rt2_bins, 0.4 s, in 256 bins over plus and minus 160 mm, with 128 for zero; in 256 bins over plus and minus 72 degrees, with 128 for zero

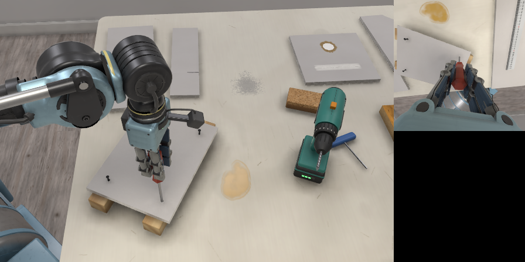R 467 425 202, 0 1 -100, 41 -91 0, 25. Camera 826 141 848, -42 48 -77, 75 66 0

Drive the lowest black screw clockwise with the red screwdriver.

0 128 128 128 128 128 76 254
